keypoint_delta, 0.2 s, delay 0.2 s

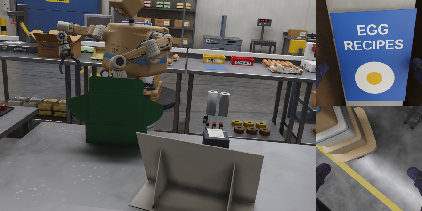R -574 486 2262, 30 93 -23, -86 15 -49, 113, tips 0 -65 146, 0 65 146. L -175 601 1603, 0 100 -4, 4 4 100, 119, tips 0 68 145, 0 -68 146. Base. Camera 693, 2 30 95, 100 -6 0

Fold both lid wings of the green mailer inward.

R500500501504499501497500497i500501500 L501472502499500490500501509t500495500i500504501 B500500500
